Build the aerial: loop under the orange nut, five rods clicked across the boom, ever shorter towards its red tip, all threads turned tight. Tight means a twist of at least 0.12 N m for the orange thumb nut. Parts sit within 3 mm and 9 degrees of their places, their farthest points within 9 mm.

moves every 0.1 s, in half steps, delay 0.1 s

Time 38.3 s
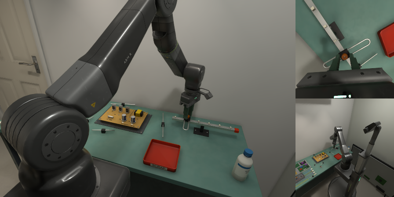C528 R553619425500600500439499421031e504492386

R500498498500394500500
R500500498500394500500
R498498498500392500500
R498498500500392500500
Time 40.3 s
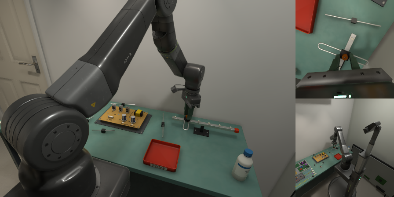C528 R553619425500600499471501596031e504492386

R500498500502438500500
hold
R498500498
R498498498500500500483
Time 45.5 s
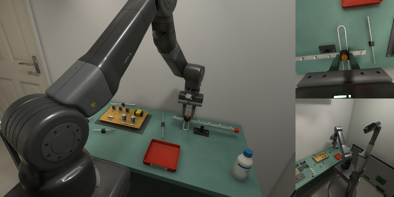C528 R553620425500600500403500523030e504492386

R498498500500402500500
R498498498500402500500
R498498498500402500500
R500498498500402500500
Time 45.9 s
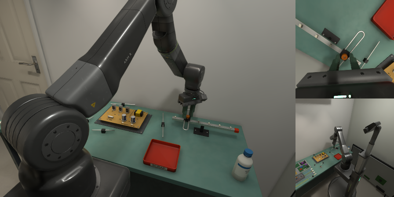C528 R553620425500600500413500450030e504492386

R500498500500402500500
R498500500500402500500
R498500498500402500500
R498498498500402500500
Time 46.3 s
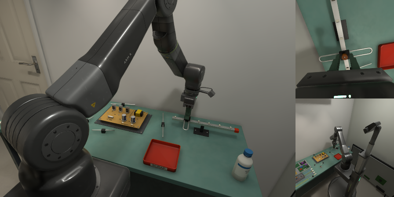C528 R553620425500600500470499405030e505492387

R498498498500402500500
R498498498500402500500
R498498500500402500500
R498498500500402500500
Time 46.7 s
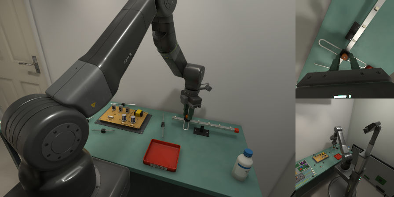C528 R553620425500600499543500410030e504492387

R498498498500408500500
R498498498500444500500
R498498498500480500500
hold
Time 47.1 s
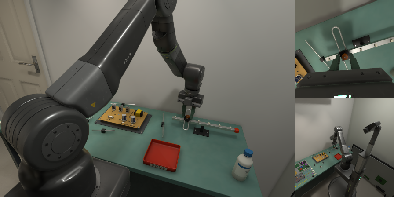C528 R553620425500600499587500451030e504492387

R500498500500500500483
hold
R498498498
hold
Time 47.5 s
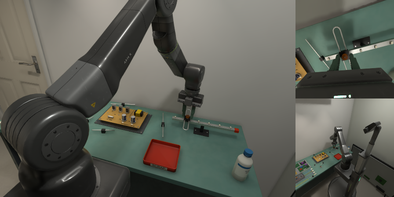C528 R553620425500600499588500453030e505492387

hold
R498498500
R498498500502508500500
R498498500502546500492
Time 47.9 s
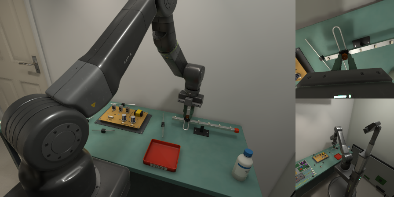C528 R553620425500600499588500453019e505492387

R498498500500586500500
R498498500500604500500
R498498500500608500500
R498498500500608500500
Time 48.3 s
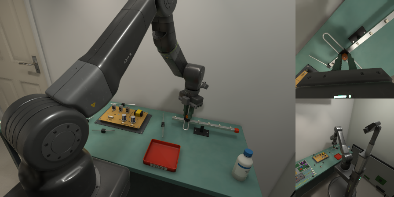C528 R553620425500600500551500414018e505492386

R498498498500600500500
R498498498500562500500
hold
hold
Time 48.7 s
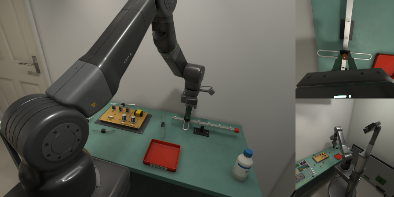C528 R553620425500600500486500401018e504492386

R498498498500500500500
R498498498500508500500
R498498498500540500500
R498498498500574500500
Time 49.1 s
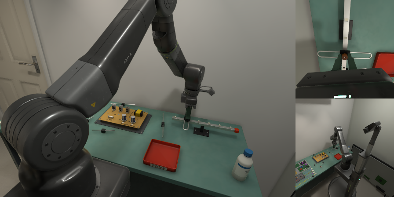C528 R553620425500600500482500402018e504492386

R498498498500590500500
R498498498500592500500
R498498498500594500500
R498498496500596500500
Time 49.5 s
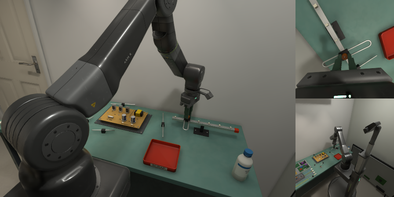C528 R553620425500600500429500430018e505492386

R498498496500596500500
R498498496498596500500
R496498498498594500500
R496498498500588500504
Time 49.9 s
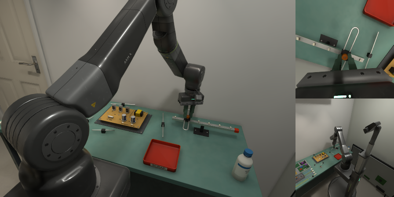C528 R553620425500600500400500493018e505492386

R498498498500556500500
R498498498500522500500
hold
hold
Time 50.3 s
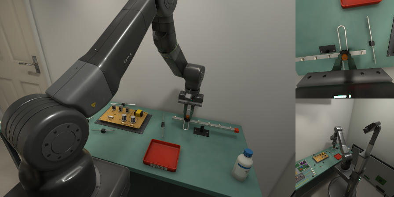C528 R553620425500600500406500533018e505492386

hold
hold
hold
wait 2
R496498498500502500512
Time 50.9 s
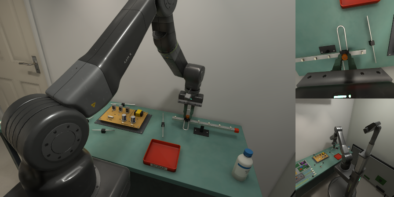C528 R553620425500600500406500534018e505492386

hold
R498498500
hold
hold
hold
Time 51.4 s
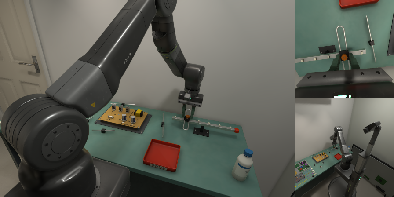C528 R553620425500600500406500535030e504492386

R500498498500458500500
R500498498500416500500
R498498500500402500500
R498498500500402500500
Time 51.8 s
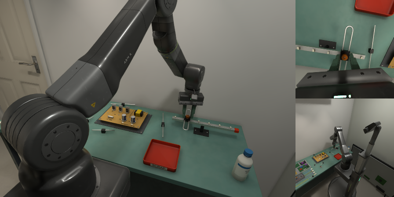C528 R553620425500600500400500495030e505492386

R498498498500402500500
R498498498500402500500
R498498498500402500500
R498498500500408500500
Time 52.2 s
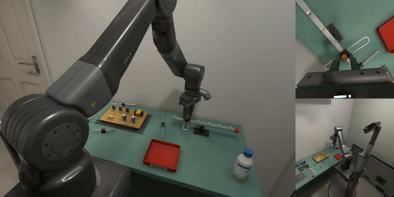C528 R553620425500600499430500428030e504492387

R498498500500444500500
R498498498500482500500
hold
R500498498500500500484
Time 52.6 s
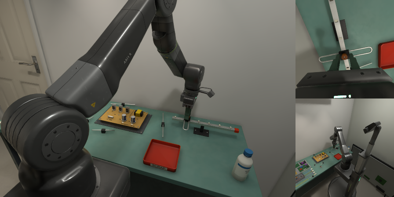C528 R553620425500600499459499409030e504492387

hold
hold
hold
hold
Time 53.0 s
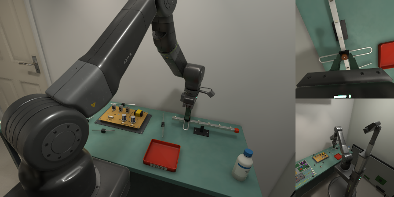C528 R553620425500600500459500409019e504492387

hold
R496498498500508500500
R496498498500542500493
R498498498500578500500
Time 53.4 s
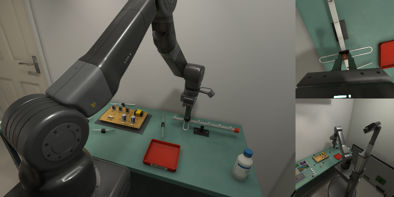C528 R553620425500600499454500411019e504492387

R498498498500598500500
R498498496500602500500
R498498496500602500500
R498498496500602500504
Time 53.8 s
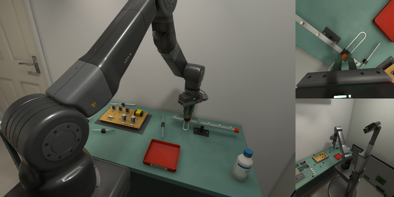C528 R553620425500600500408500462019e504492386

R496500498500604500500
R496500498500596500500
R496500498500560500500
hold
